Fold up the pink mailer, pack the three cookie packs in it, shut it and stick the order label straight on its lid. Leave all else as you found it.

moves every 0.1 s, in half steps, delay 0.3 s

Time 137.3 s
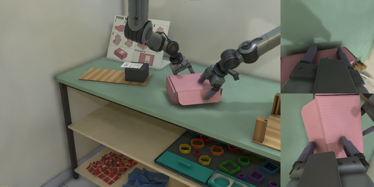C526 R572653572460584536489457589094e669558539 L561659613546588506588453511068e497572545

R503490500469494495500
R504484501466496496500
R503482502466498493500
R502486501472500495500
R500490500479500495500
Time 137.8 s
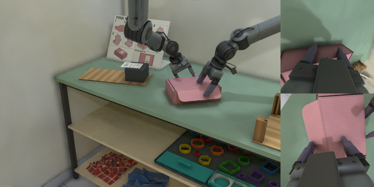C526 R572652573463592513485481597094e666556546 L561659613546589506588453511068e497572545

R501494498488500496500
R500498500496500499500
hold
hold
R502500484
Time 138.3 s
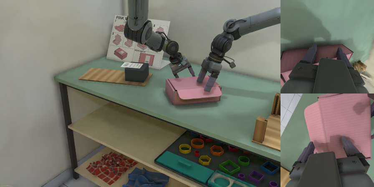C526 R572649574466594495485500599094e661555552 L561659613546589506588453511068e497572545

R505500469504500501500
R506506460515500503500
R508510461520500502500
R504508473513500502500
hold
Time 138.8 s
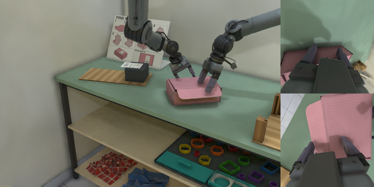C526 R573649570466594498484497599094e663555551 L561659613546588506588453511068e497572545

R500500500
R500500500500500500500
hold
R500498500497502500500 L501500498
R493486503488512499500 L505500493500502500500
